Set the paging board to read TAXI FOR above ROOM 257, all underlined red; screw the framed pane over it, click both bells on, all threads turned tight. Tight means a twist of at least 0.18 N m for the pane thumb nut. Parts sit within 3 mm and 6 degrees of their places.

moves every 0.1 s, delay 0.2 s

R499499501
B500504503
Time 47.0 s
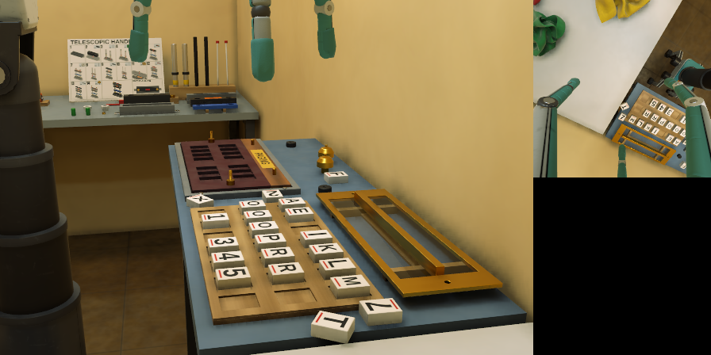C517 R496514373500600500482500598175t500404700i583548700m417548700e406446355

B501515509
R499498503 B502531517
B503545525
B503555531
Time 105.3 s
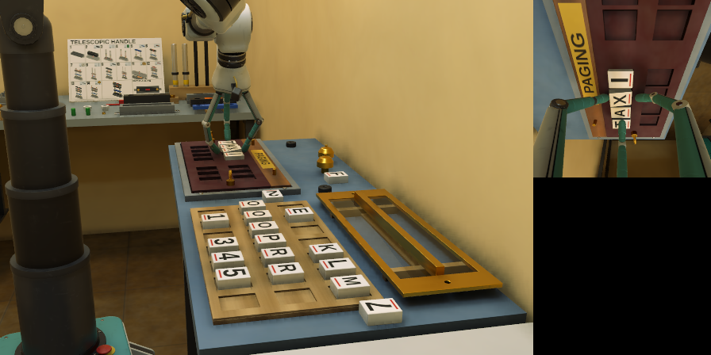C517 R479585585494595530406485530057t500465699i530518700m469518699e481496473

R502499501
hold
Ri500499500
R500499501
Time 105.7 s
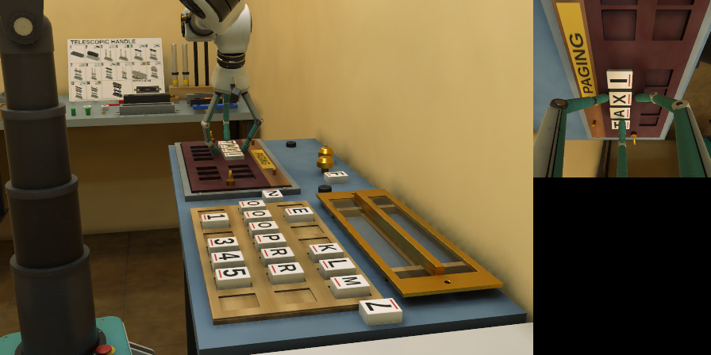C517 R479585585494595530406485530058t500465699i530518700m469518699e481496474

hold
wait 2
R499488500
R501478499500502500500
R507473494500512500500
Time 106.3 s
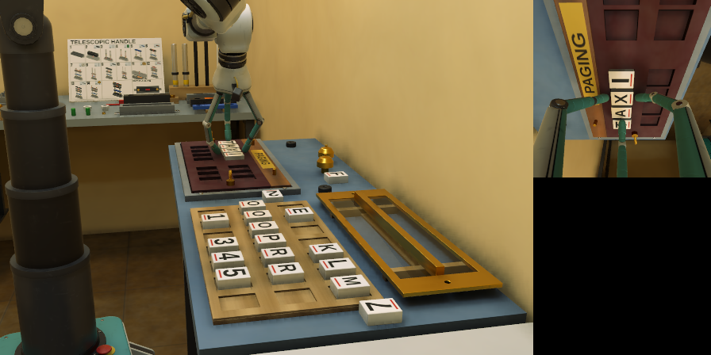C517 R480585585494595530406485530058t500465699i530517700m469518699e481496474

R513476487500525500500
R519484480500537500500
R523491477500544500500
R526496476500548500500
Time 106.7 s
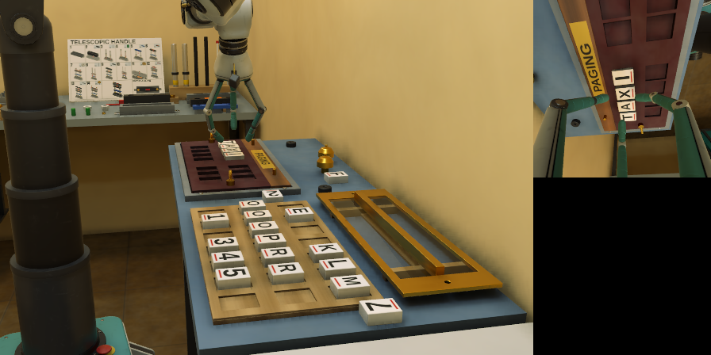C517 R483577582499595531412484546058t500465699i530517700m469518699e481494471

R528499476500549499500
R528499476499549499500
R528499476499549499500
R529499476500550500500e489512501
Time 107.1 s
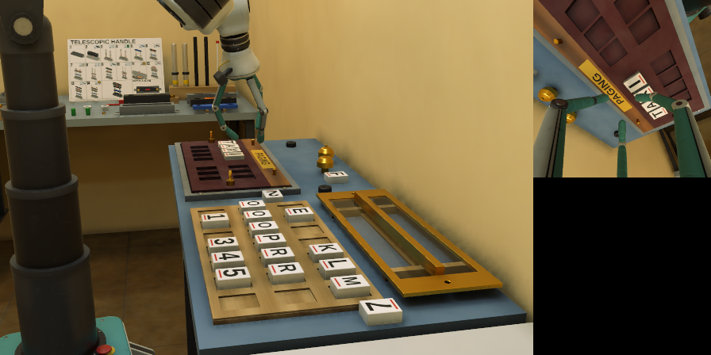C517 R493576574515595527449484585058t500465699i530517700m469518699e475498464

R529499476500550499500
R530499476500550499500
R529499478500549499500
R530499477500549500500
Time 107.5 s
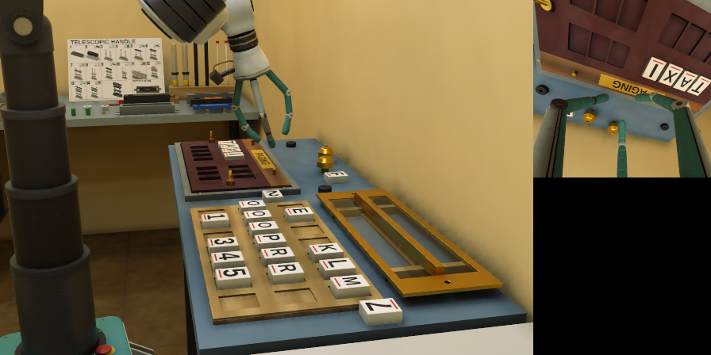C517 R505576565527595514504485599058t500465699i530517700m469518699e471503465

R530499477500549500500
R531499477499550500500
R531499477499550499500e501509524
R532498477499549499500
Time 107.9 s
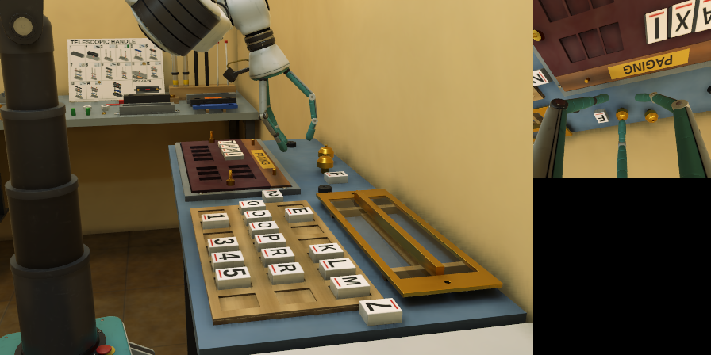C517 R515576556530595497557485581058t500465699i530517700m469518699e468508470

R532498477499549499500
R533498476500549499500
R532500477500549499500
R529505478500546499500
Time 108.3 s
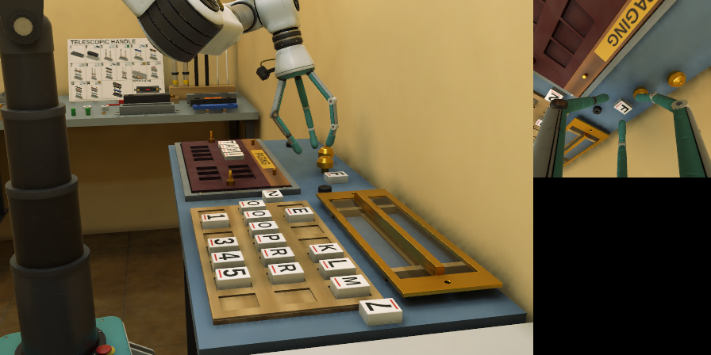C517 R526576547523595480592485537058t500465699i530517700m469518699e469511478

R525511481500540500500e507498525
R517518487499527500500
R509520492499514499500
R503515497
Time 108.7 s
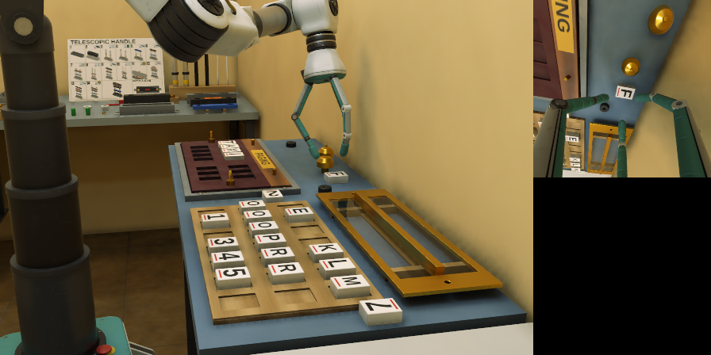C517 R536579539510595471598485486058t500465699i530517700m469518699e470512488

hold
hold
hold
R499499501
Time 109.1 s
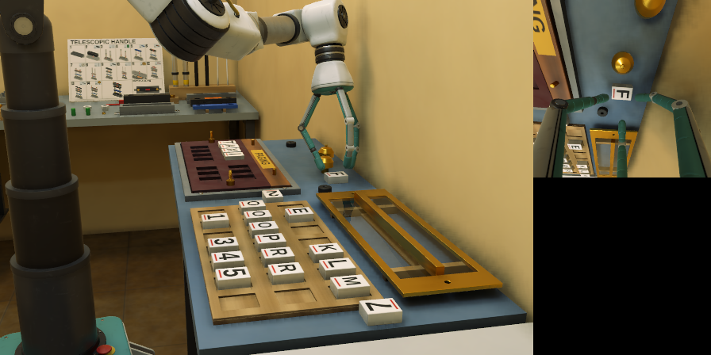C517 R537584537509595470596484479058t500465699i530517700m469518699e470512491

hold
R498502501
R498508501
R498512501
R499513501501499500500
R499510501
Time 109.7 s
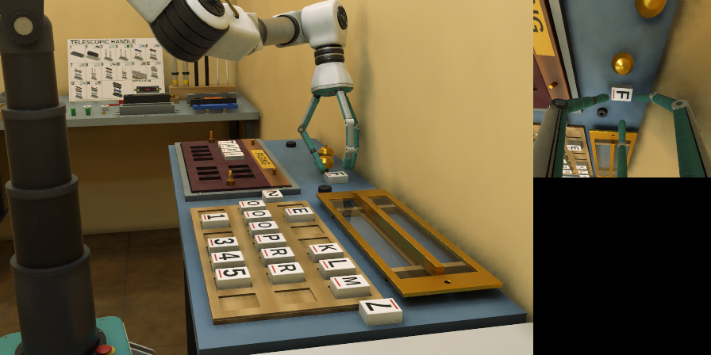C517 R537585537509595470596484479058t500465699i530517700m469518699e470512491

hold
R499502501500500500500
hold
Rt500505500i495497500m505497500
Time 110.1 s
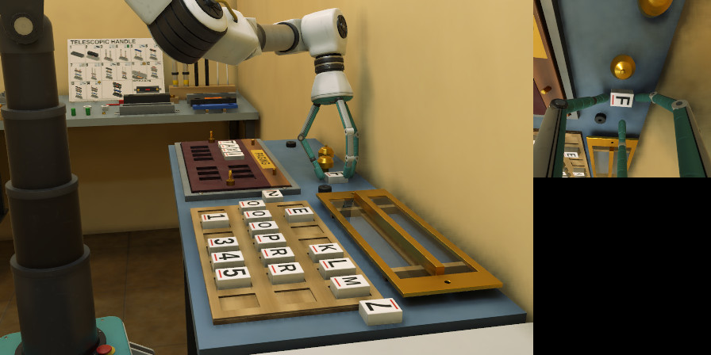C517 R537589538509595471597485479058t500465699i530517700m469518699e469513491

Rt500511500i490494500m509494500
Rt500502500i498499499m501499500
Rt500503499i494496498m505497499
Rt500503499i493494498m504498499
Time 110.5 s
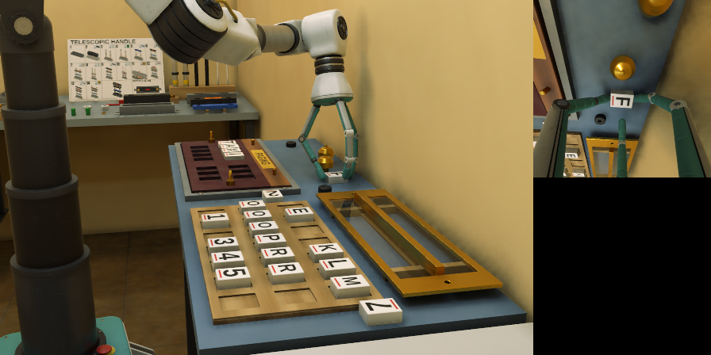C517 R537589538509595471597485479047t500470699i526515700m474515699e469513492

Rt500506499m506497499
R498493501t500507499m504498499
R498484501
R494472502i495493498
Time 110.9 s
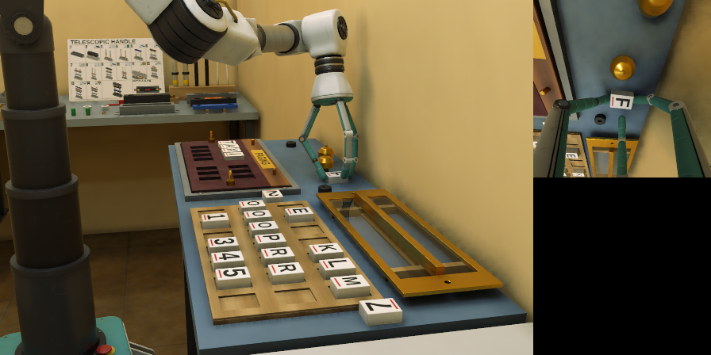C517 R537589538509595471597485479043t500470699i524515699m478512699e469513492

R486461504t500505499i495492498
R472461507498500500500
R457470512497501499500e490508494
R445483515496501499500e487511496
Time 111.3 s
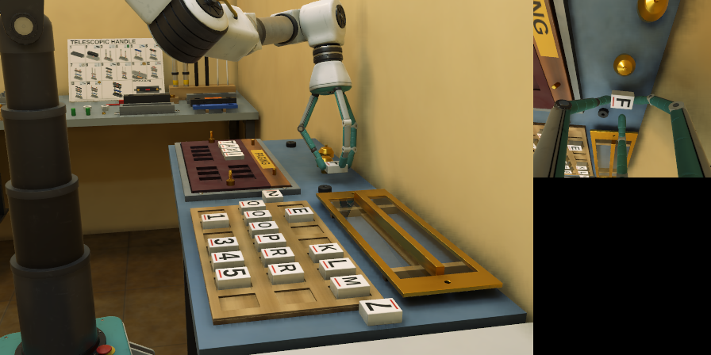C517 R536582538509595471597485479040t500471699i524516699m481511698e469513490

R440491518496501499500e497501489
R437496518496500500500e511487485
R437498518496500500500e523477485
R436501517496501501500e525475491
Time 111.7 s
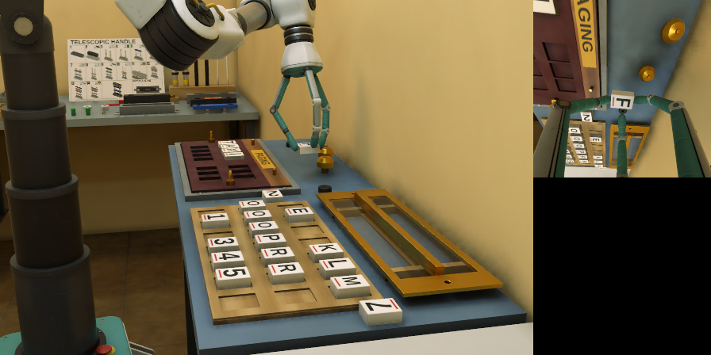C517 R520574542510594468596483479040t500471699i524516700m481511698e466516488

R436502516496501501500e524477500
R443507514496501501500i496492498e521480505
R455517511e517483508
R471523508e515486508
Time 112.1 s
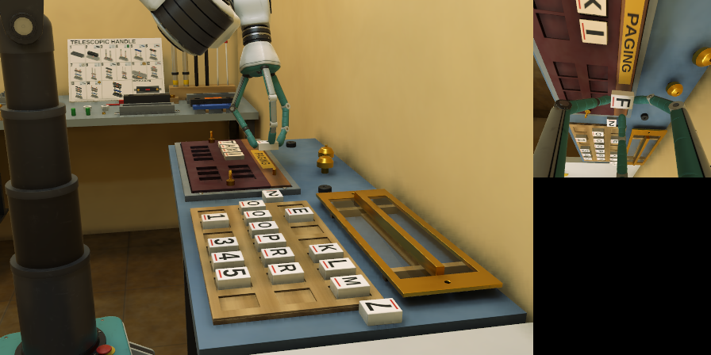C517 R499574548511592463596481480040t500471699i524516700m481511698e473508485

R485524504e513486505
R494517502e510489503
R498509500e506492500
hold
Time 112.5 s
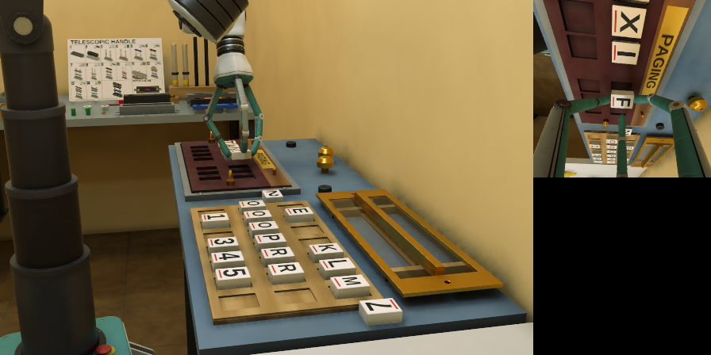C517 R487581550511591461596480480040t500471699i525515699m481511698e478503488

hold
hold
hold
R499501503500501499500e502498502
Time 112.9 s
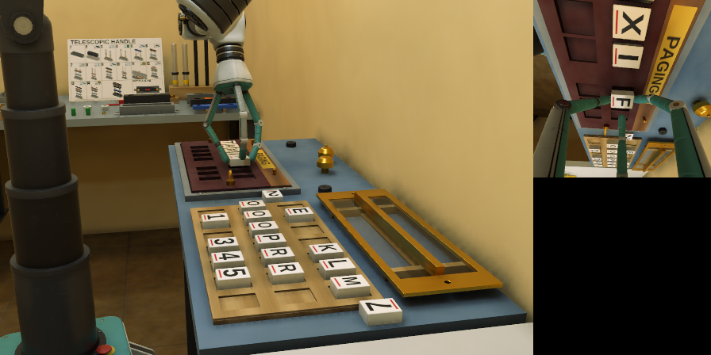C517 R487583550510592461596481480040t500471699i525515699m481511698e480501488

R498502504500502499500e504496504
R498502504e506494505
R499501502e507492503
R499502501500501500500
R499502501
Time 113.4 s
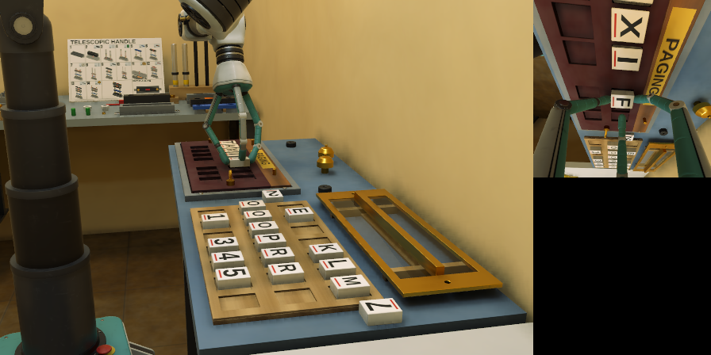C517 R487584551510591461596480479040t500471699i525515699m481511698e481501490

R498503502
R499503502
hold
hold
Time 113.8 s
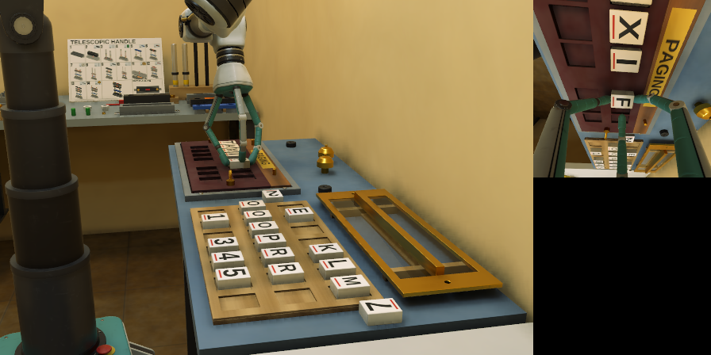C517 R487585551510591461596480478040t500471699i525515699m481511698e482499490

hold
Rt500502500i498496500
Rt500499500i500500501
Ri501500500m499501500
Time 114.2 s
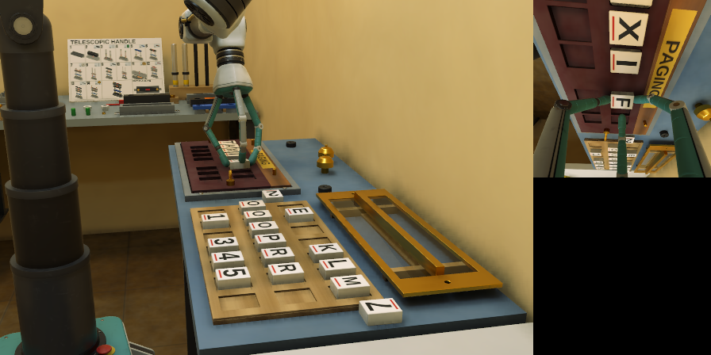C517 R487585551510591461596480478040t500471699i525515699m481511698e482500491

Rt500498500i502501500m498501500
Rt500498500i503501500m497502500
Rt500496500i504501500m497502500
Rt500493501i506502501m492504501
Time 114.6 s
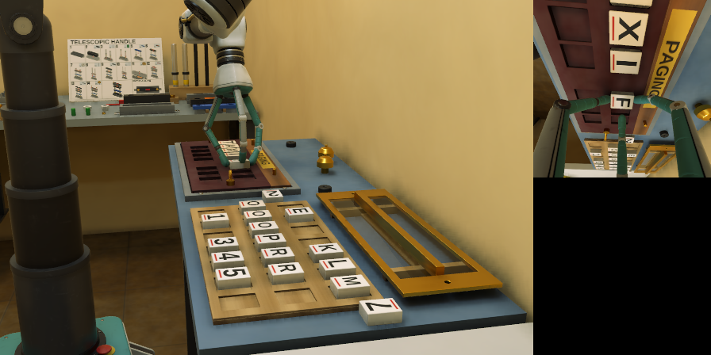C517 R487585551510592461596480478043t500470699i525516699m480512698e482500491

Rt500493501i507502501m493504502
Rt500492501i508502501m494503501
Rt500492501
Ri507502501m498501500
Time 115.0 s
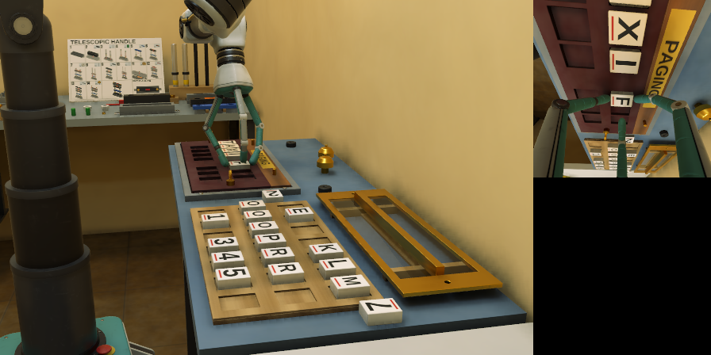C517 R487585551510592461596480478052t500467699i527517699m472516699e482500491

Rt500493501i507501501
R498495500i507501501e504495499
R498486500i507501501e511485498
R500477491t500500501i503500500e519471490
R502472475501501500500t500513498i483492497m514492497e520463474
R504476457t500532492i460479487m536479487e512467454
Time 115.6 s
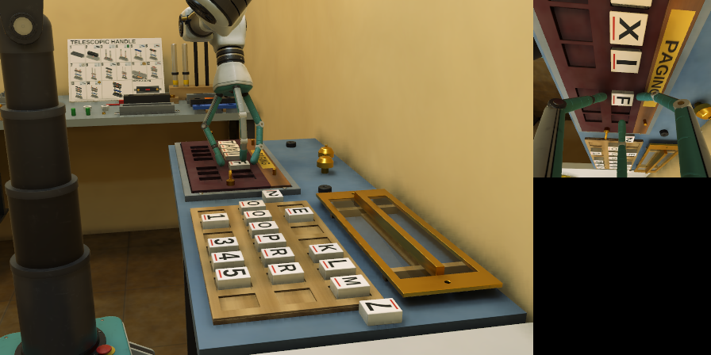C517 R487584551510592461596480478064t500459700i535519700m470517699e483498491

R505485443502502501500t500501500i500501501m497502501e501473439
R506493436503502501500e492478432
R507497433503502501500i521512506e486478430
R507499433503502501500e481477432
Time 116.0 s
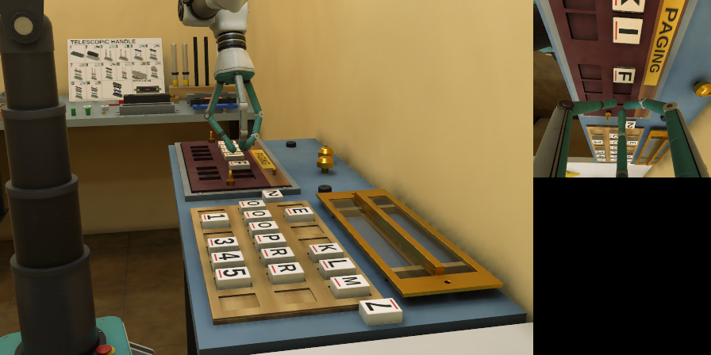C517 R488576540509592462595481477012t500481696i509505694m492504693e488488479

R507499434503502500500e477475434
R507499434503502500500e471477436
R507498434503502500500
R507500435
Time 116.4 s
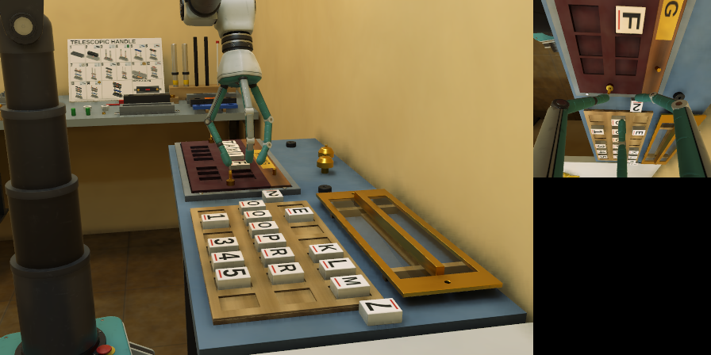C517 R491576517507594466595483474056t500465700i530517700m470517700e483480456

R507504439502502500500
R505510452
R503516470501501500500
R500516487
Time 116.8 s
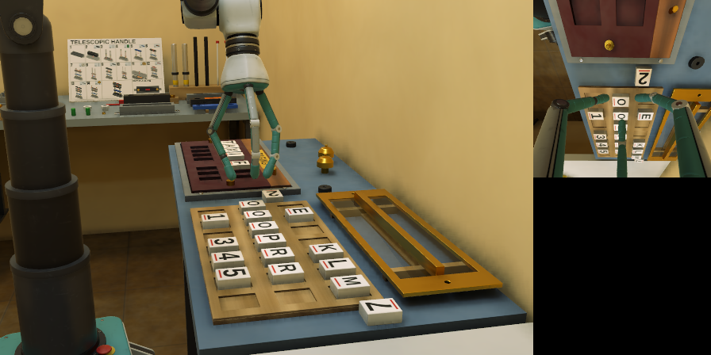C517 R494577496507595469594484471056t500465700i530517700m470517700e472472436

R499511496
hold
hold
hold
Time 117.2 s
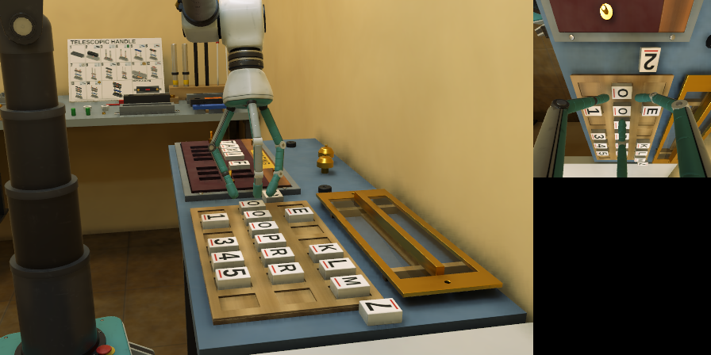C517 R495582488506595470594484470056t500465700i530517700m470517700e469471432

R499505502
R499510503
R499513503
R499512502
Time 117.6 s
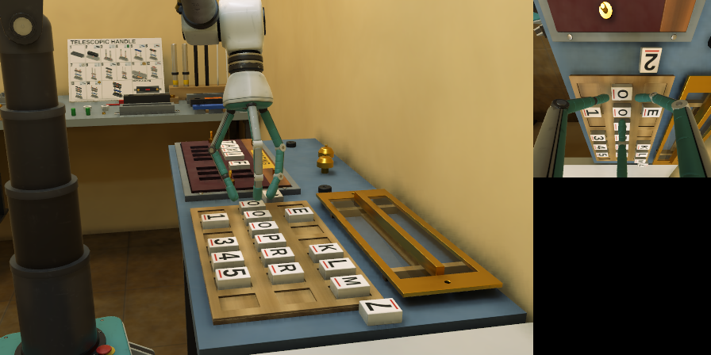C517 R495583488506595470594484470056t500465700i530517700m470517700e469471432

hold
R498503501
hold
Rt500503500i497498500m503498500
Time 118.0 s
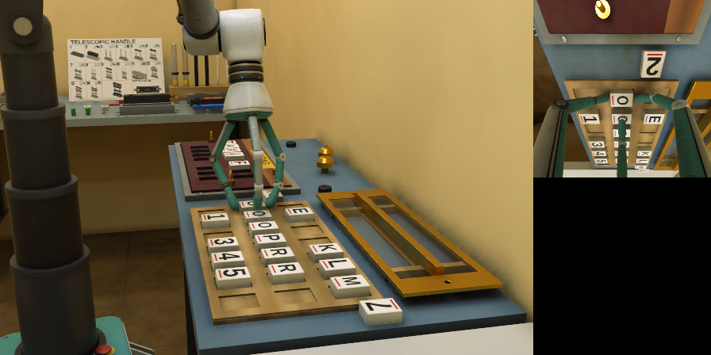C517 R495587488506595469594484470056t500465700i530517700m470517700e469474434

Rt500509500i492496500m508496500
Rt500502499i497499499m503499499
Rt500506498i493496498m507496498
Ri494494498
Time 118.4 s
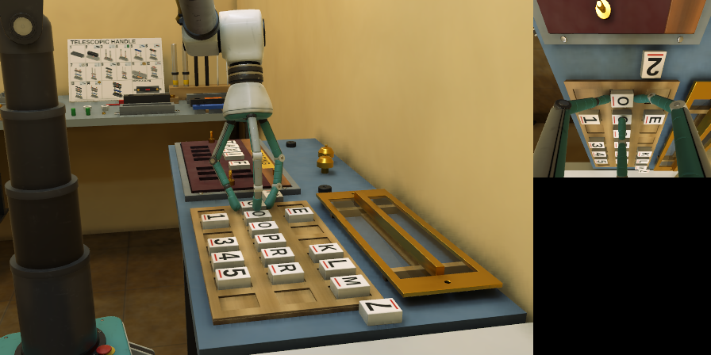C517 R495587488506595470594484470046t500470700i526516700m475514700e469474434

Rm505497499
R499497501t500505500
R499489501
R499479503i495494499
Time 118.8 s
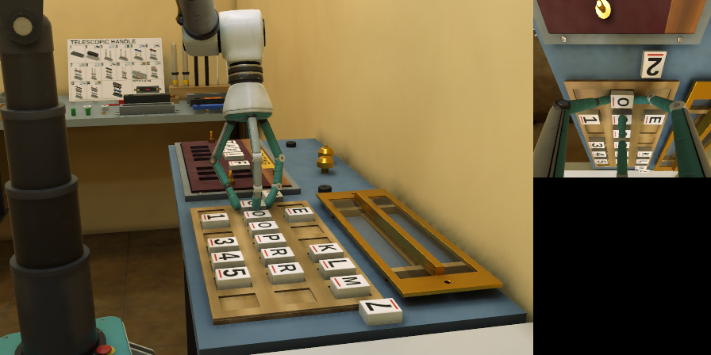C517 R495587488506595470594484470041t500471699i524516699m481511698e469474434

R498468512i495493499
R496462524499500500500e510492506
R495469540498500500500e520503522
R493481554497500500500e527515537
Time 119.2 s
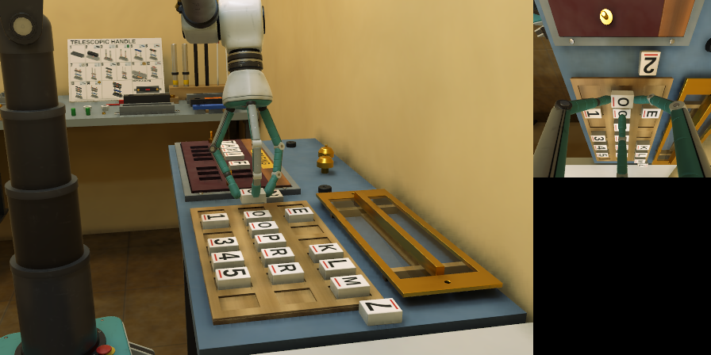C517 R495581490506595470594484470040t500471699i524516699m481511698e469472433

R491492562496500500500e530524549
R491496565496500499500e529526555
R491498565496500499500
R491499565496500499500
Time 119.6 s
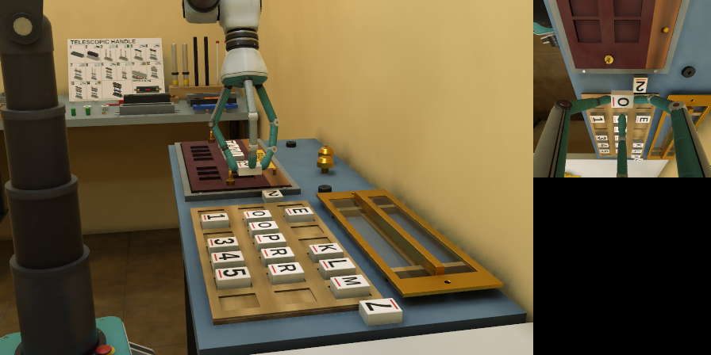C517 R493574507506594467594483471040t500471699i524516699m481511698e477475444

R491499566496500499500
R491502564e515520563
R493510553498500499500i496492498
R494520538
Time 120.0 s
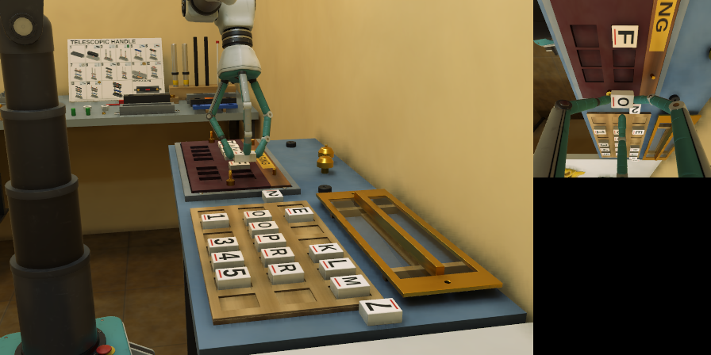C517 R490574529507592462594481472040t500471699i524516699m481511698e485485465

R496524521499500499500
R497522509
R499514502
hold
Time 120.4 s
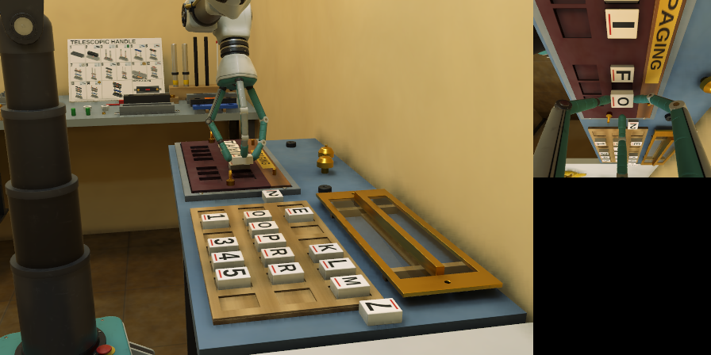C517 R489580541508591460594480472041t500471699i525515699m481511698e486491481

R499501500
hold
hold
R498500501500501500500
R498501502
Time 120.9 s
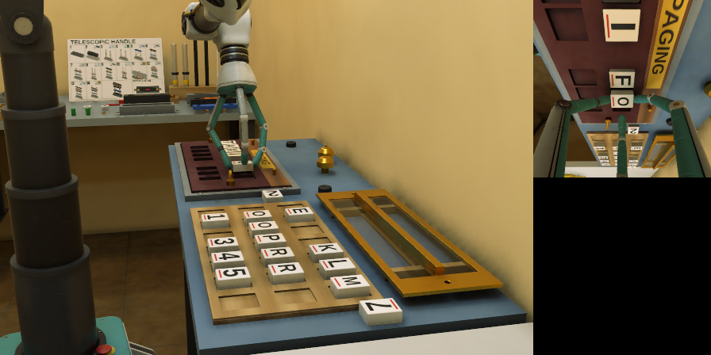C517 R488583541508591460594479472041t500471699i525515699m481511698e486492482

hold
R498500502
R499501502
R499502502
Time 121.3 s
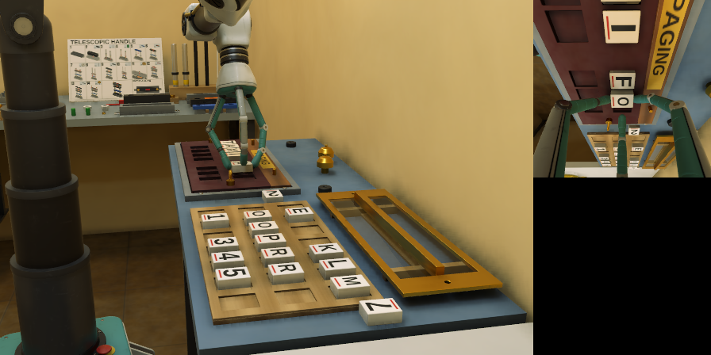C517 R488584541508591460593480471041t500471699i525515699m481511698e485493482

R499503502
R499503501
hold
R498501501
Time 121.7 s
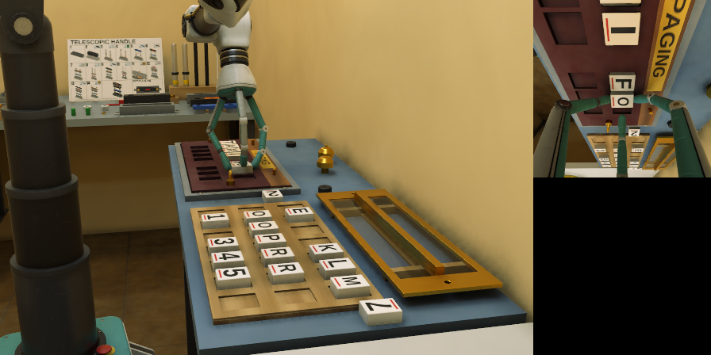C517 R488585542508591460593479471041t500471699i525515699m481511698e485493483

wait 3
Rt500502499i498496499
Rt500499500i500499500
Ri501500500m499501500
Rt500498500i502500500m498501500
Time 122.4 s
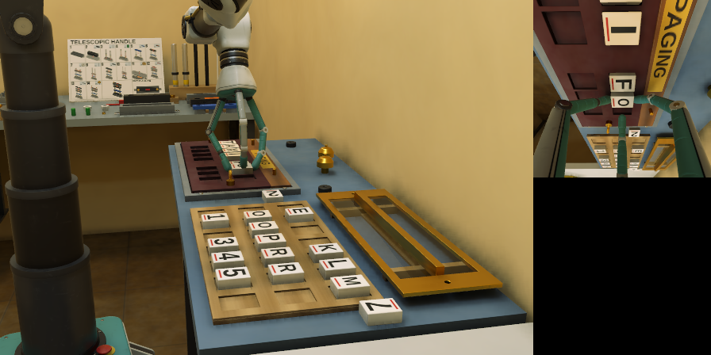C517 R488585542508591460593479471041t500471699i525516699m481511698e485494483

Rt500497500i502500500m497502500
Rt500496500i503501500m497502500
Rt500493501i505502500m493504501
Rt500493501i506502500m493504501
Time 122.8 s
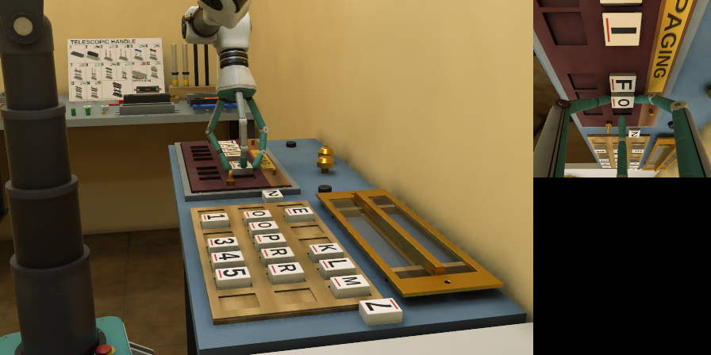C517 R488585542508591460593480471044t500470699i526517699m479512698e485494483

Rt500493501i506501500m494503501
Rt500493501
R499500500i504500501
Rt500494501
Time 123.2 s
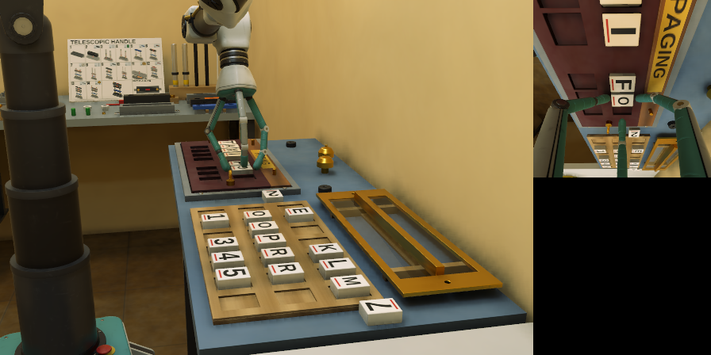C517 R488585542508592460593480471055t500467699i530519699m472517699e485494483

R499494500t500494501i503500501
R499483499
R501475488t500499500i500499500e505485484
R504473470500500500500t500511498i487493497m511494498e503479465
R506479451501500500500t500503500i497500500m499501501e498476448
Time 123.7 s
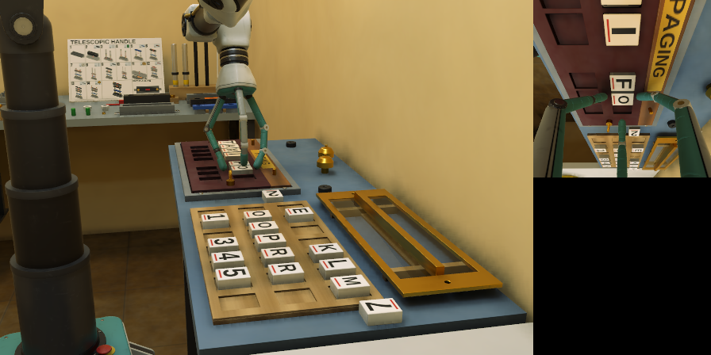C517 R488584542508592461594480471062t500460700i534518700m471517699e485493483

R507488438t500507499i491496499m506497499
R508494431502500501500t500498500i504503501m494504501
R509497429t500499500
R509498429502500501500
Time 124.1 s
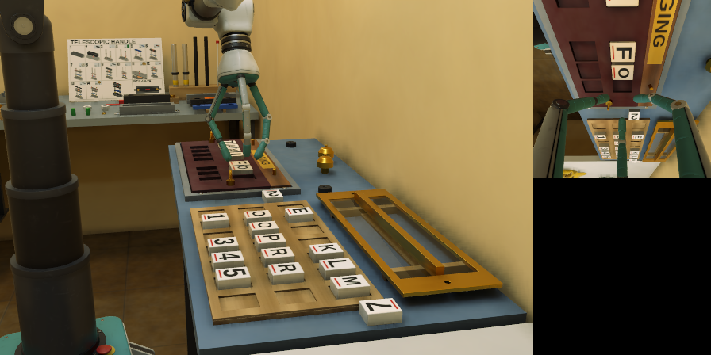C517 R490576529508592461594480471050t500466699i527516699m474515699e485486468

R509498430e473469439
R509499430502500500500m499500500e471466443
R510499430
R510499430502500500500
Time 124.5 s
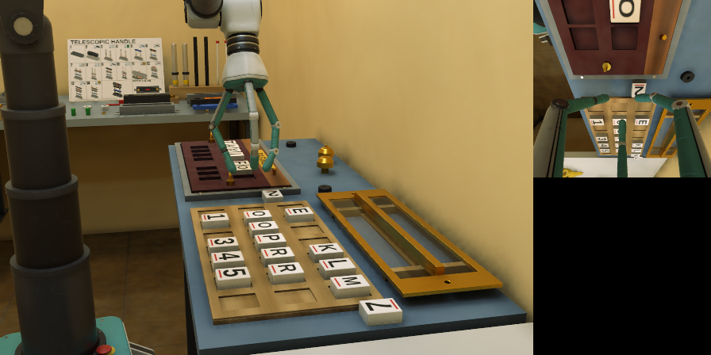C517 R494576505507593464594482470056t500465699i530517699m471518699e478478446

R509498430
R509498429502499500500
R509498429
R509498429502499500500
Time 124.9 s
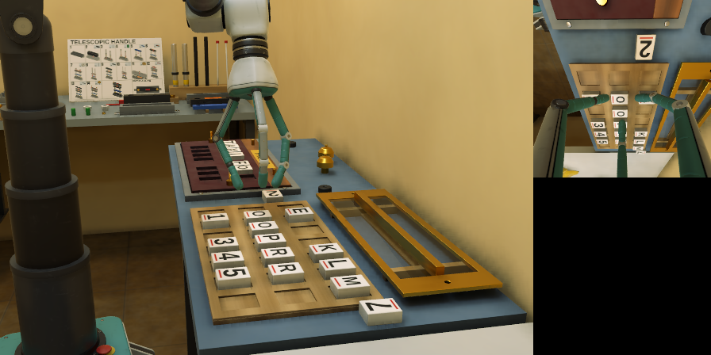C517 R498576481506594466594483470056t500465699i530517699m470517699e467466429

R509498429
R510499431502500500500
R509503434
R507509447501500500500
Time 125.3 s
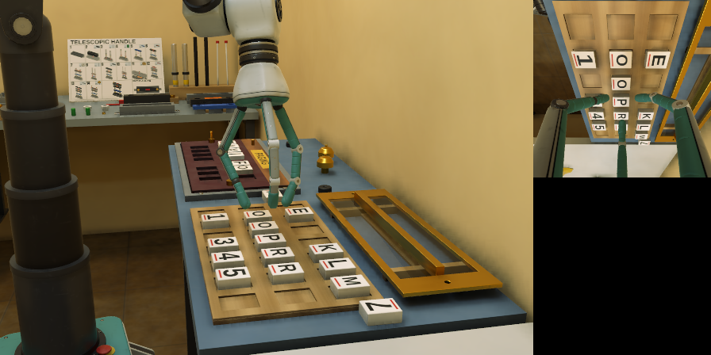C517 R502576457506595468594484471056t500465699i530517699m470517699e455456417

R504516466501500500500
R501517484
hold
R499504500
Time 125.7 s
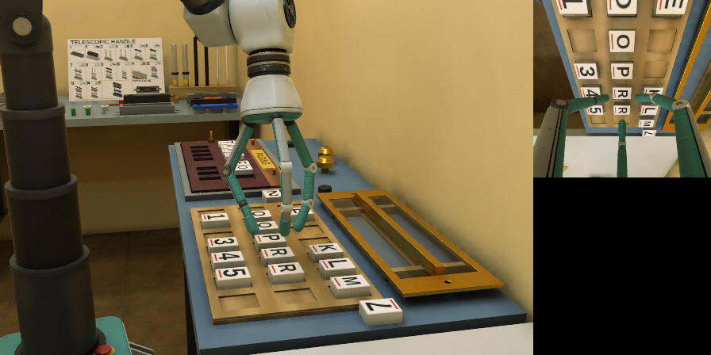C517 R505579438506595470594485470056t500465699i530517699m470517699e449451413

hold
hold
R499505502
R499510503
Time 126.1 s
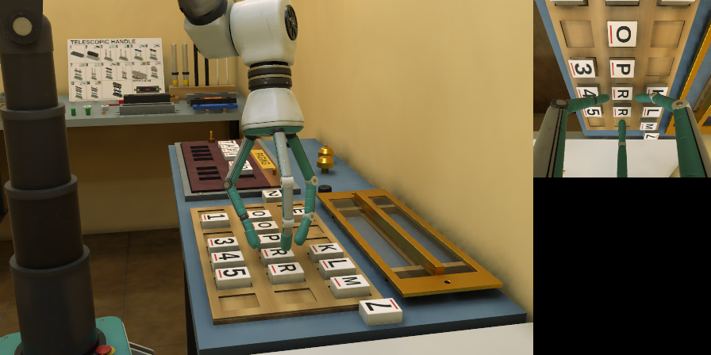C517 R505582437506595470594485470056t500465699i530517699m470517699e449452414

R499513503
R499512502
hold
R499503500
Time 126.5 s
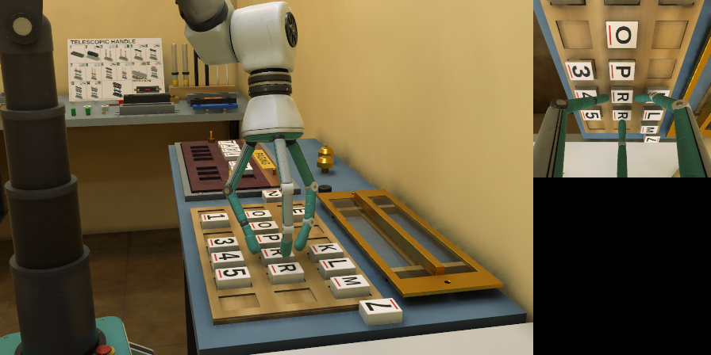C517 R505585437506595470594485470056t500465699i530517699m470517699e451453414

hold
Rt500502500i498499500m502499500
Rt500508500i493496500m507496500
Rt500501500i499499500m501499500
